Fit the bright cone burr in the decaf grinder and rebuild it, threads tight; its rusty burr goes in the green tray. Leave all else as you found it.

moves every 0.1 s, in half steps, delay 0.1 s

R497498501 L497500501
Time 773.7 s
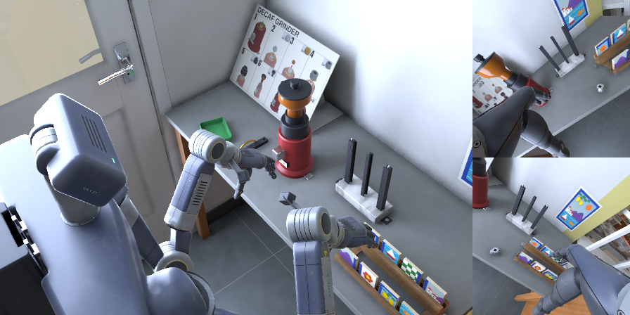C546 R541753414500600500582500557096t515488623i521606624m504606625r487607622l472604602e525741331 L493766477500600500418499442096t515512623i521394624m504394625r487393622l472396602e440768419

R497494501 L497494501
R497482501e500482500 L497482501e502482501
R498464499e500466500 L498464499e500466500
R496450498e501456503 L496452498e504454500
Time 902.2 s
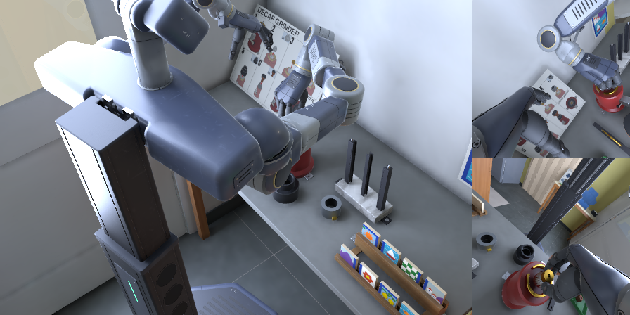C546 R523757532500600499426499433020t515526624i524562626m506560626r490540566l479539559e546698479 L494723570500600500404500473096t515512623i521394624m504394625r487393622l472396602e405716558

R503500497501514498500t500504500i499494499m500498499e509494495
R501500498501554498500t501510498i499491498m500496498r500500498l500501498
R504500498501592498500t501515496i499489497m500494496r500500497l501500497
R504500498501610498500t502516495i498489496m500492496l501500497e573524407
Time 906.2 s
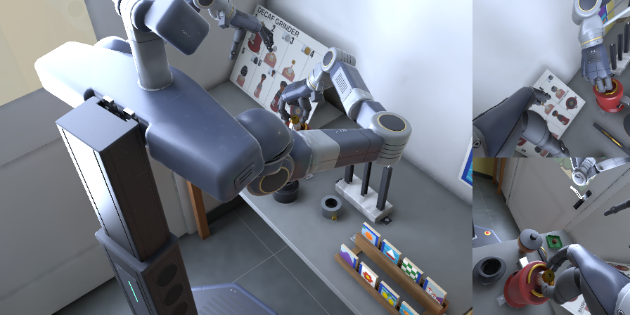C546 R523757532500600500402500519031t515524624i523569625m506570625r490540566l478539559e563703456 L494723570500600500404500473096t515512623i521394624m504394625r487393622l472396602e405716558

R498500499500392500500t500502500i500498500m500498500
R501498498500390497500t500504500i500495500m500496500e425472602
R500498497500394497500i500495500m500496500
R500496497500428497500t500504500i500495500m500496500
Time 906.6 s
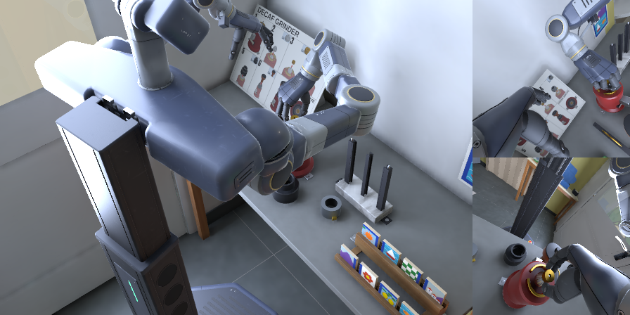C546 R523757532500600500418500442024t515527624i523565625m506566625r490540566l478539559e549698476 L494723570500600500404500473096t515512623i521394624m504394625r487393622l472396602e405716558

R500496497500470497500t500504500i500495500m500496500
Rt500499500i500497500m500496500
Ri500500499m500496500
R503500497m500496500
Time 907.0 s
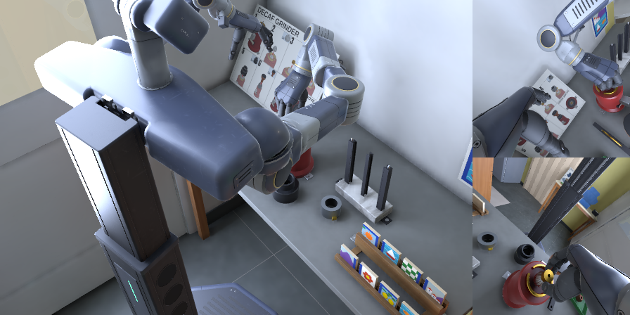C546 R523757532500600500427500432021t515526624i524563626m506562625r490540566l478539559e546698479 L494723570500600500404500473096t515512623i521394624m504394625r487393622l472396602e405716558

Rt501501500i500498500m500501500
R501500498500518500500t501507499i500496500m500498499r500500499
R501500498500560500500t501512498i499493499m500496498r500500497l500500498e541508459
R501500496500596500500t501512497i499493498m500495498l501500497
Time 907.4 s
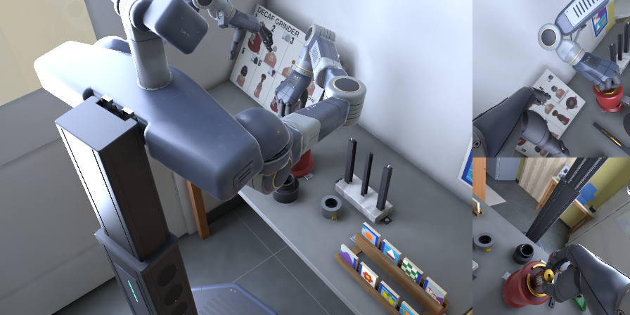C546 R523757532501600500415501448018t515529624i524563626m506561625r490540565l478539559e550698475 L494724570500600500404500473096t515512623i521394624m504394625r487393622l472396602e405716558

R501500496500610500500t501511497i498492497m500495498r500500497e573522407
R501500496502612501500t503513496i498492497m499494497r500500497l501501498
R501500496503612500500t503514496i498491497m499493497r500500497l501500498e556514399
R500498497502606501500r500500497l500500498
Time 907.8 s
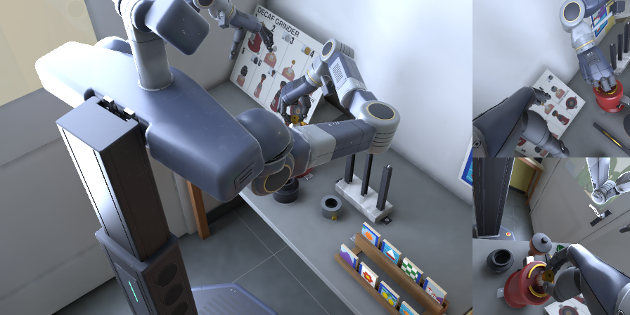C546 R524757532501600499407501537017t514530624i524562625m506560624r490540561l479540555e564702454 L494723570500600500404500473096t515512623i521394624m504394625r487393622l472396602e405716558

R498498496502596501500m500494498r500500497l500500498e532484428
R498498496502588501500t504514496l500500498e526456449
R498498496501580498500
R498498496500572500500r500501498l500501498
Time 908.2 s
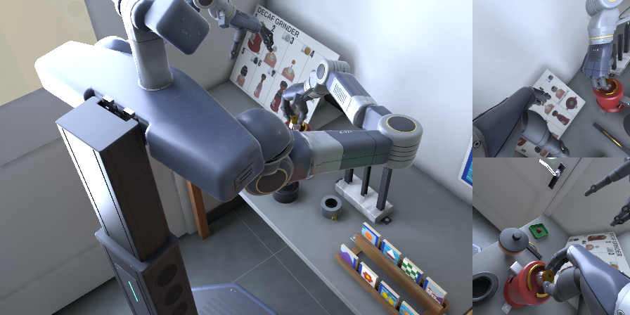C546 R524757532500600499447501585017t514529624i524562625m506560625r490540558l479540553e570695442 L494723570500600500404500473096t515512623i521394624m504394625r487393622l472396602e405716558

R495498496500568500500e504474495
R495498496500566500500
R495498496501568498500r499501499l500501499
R495498496501570498500
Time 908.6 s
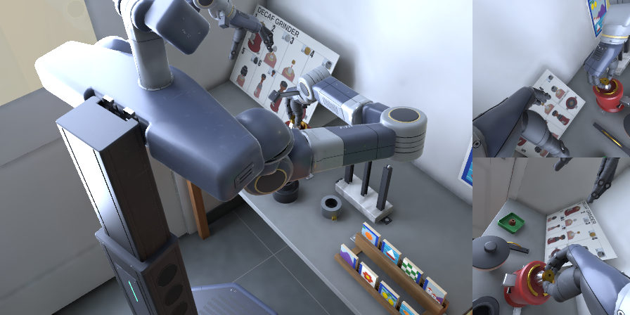C546 R524757532500600499489501599017t514530624i524562625m506561625r490541557l478541551e570690442 L494723570500600500404500473096t515512623i521394624m504394625r487393622l472396602e405716558

R494498498501574498500
R494498498501586498500r500502499
R496498499500598500500e463532578
R494498501500606500500e451526592
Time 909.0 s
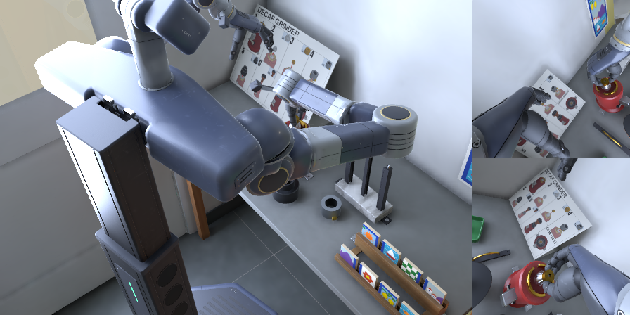C546 R524757532498600499558501581017t514529624i524562625m506561625r490543556l478542551e566696452 L494723570500600500404500473096t515512623i521394624m504394625r487393622l472396602e405716558

R494498501501604498500t503510497i499494498m500495498
R494496501500570497500t501504499i500498499m500498499
Rt500499500i500501500m500501500r500499500
R496498499500494497500t501498500i500502500m500502500e500492503
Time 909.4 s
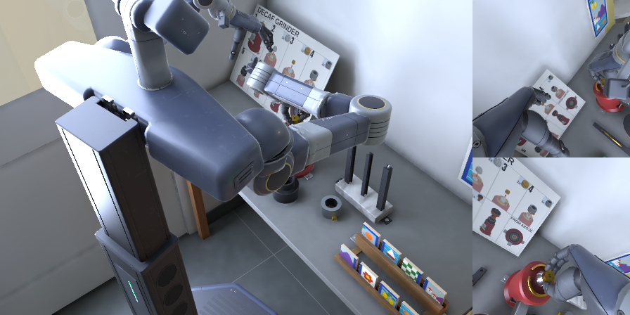C546 R524757532499600500586501551019t513529624i524562625m506562625r490543556l478542551e558701465 L494723570500600500404500473096t515512623i521394624m504394625r487393622l472396602e405716558

R497498497501470498500t501497500i500504500m500503500e515488481
R498500499500436500500t501496500i500505500m500503500
R498500499500408500500t501497500i500505500m500506500r500498503l500499504e548474425
R501498496500396500500r500499506l500499503
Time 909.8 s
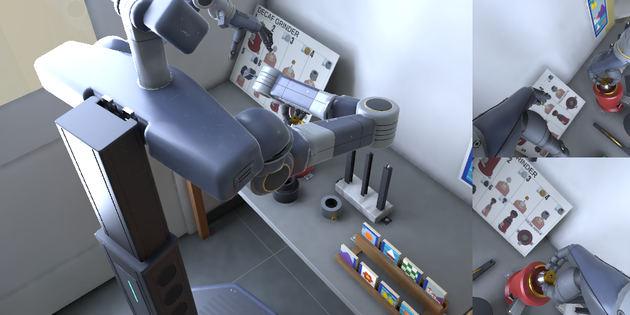C546 R523758532499600499556501583028t514525624i524568625m506567625r490541556l478541552e565697455 L494724570500600500404500473096t515512623i521394624m504394625r487393622l472396602e405716558

R501498496500394500500r500499505l501498506e537460422
R501498496502408501500m501500500l500499503e523452446
R501498498502426501500r500501504l500500503
R500498500500434500500l500500502
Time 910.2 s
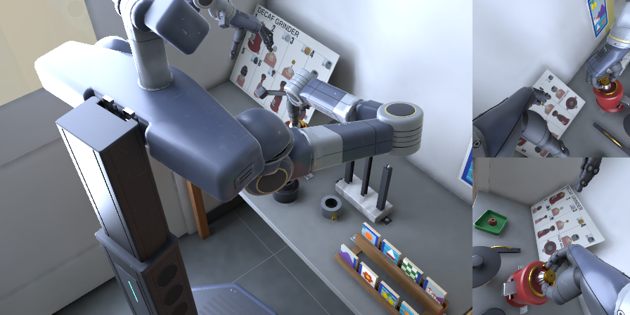C546 R523758532500600499492501600030t515524624i524569625m507569625r490541562l478540557e570688443 L494723570500600500404500473096t515512623i521394624m504394625r487393622l472396602e405716558

R502498501500436500500r500500502
R501498498502436501500r500499501l501500501
R501498498502436501500r500499501l501500501
R500498497500430500500e490570510
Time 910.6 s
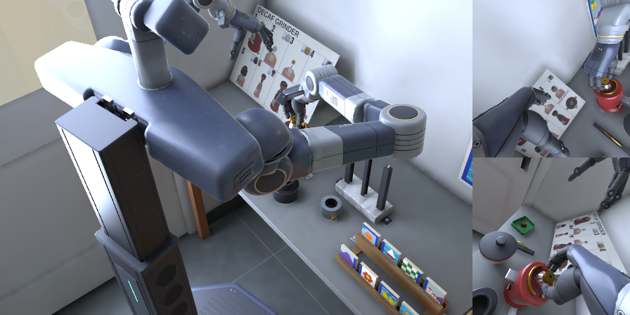C546 R524757532500600499447501585030t514524624i524569625m507569625r490540565l479540559e570692442 L494723570500600500404500473096t515512623i521394624m504394625r487393622l472396602e405716558

R497500497500418500500r500500501
R497500497500408500500
R498500499500400500500
R498500499500394500500e457496591
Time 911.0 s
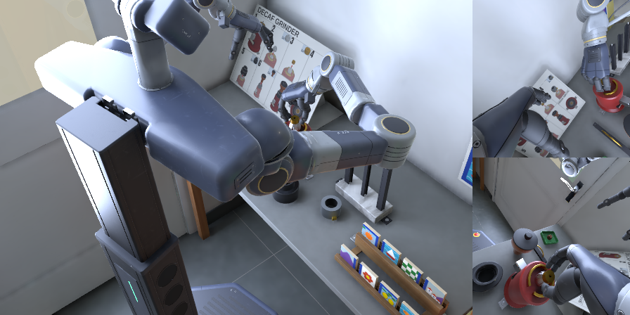C546 R523757532500600499406500534030t515524624i524569625m507569625r490540566l479540559e565703452 L494723570500600500404500473096t515512623i521394624m504394625r487393622l472396602e405716558

R498500499500392500500
R498498499501392498500t500503501i500496500m500496500
R500498497501392498500i500495500m500495500e426474597
R500498497500400497500t500504500i500495500m500495500
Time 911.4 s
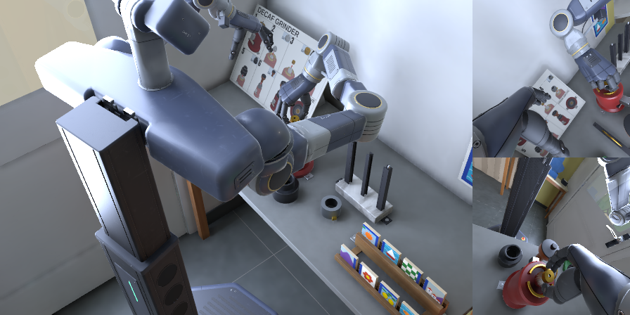C546 R523757532499600500415500448024t515526625i524565625m507565625r490540566l479540559e553699472 L494723570500600500404500473096t515512623i521394624m504394625r487393622l472396602e405716558

R501496498500436497500t500506500i500495500m500495500
Rt500503500i500495500m500495500
R503498497500496497500t500500499i499500500m500495500
Rm500494500
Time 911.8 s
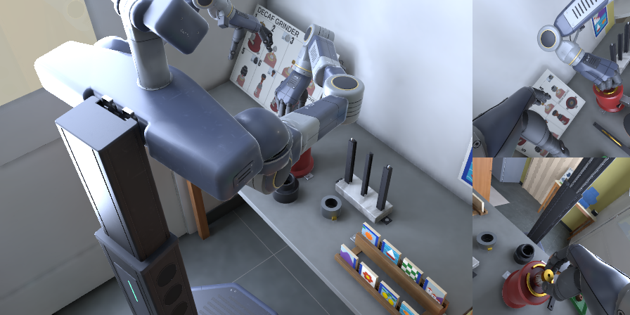C546 R523757532500600500426500432020t515527625i524563626m507561626r490540566l479540559e546697479 L494723570500600500404500473096t515512623i521394624m504394625r487393622l472396602e405716558

Rt501509498i499496499m499498499
R503500497501508498500t501514497i499492498m499496497r500500497l500500498
R503500497501546498500t501516497i499491498m499495497
R501500496500588500500t501512497i499492498r500500497l501500497e562518437
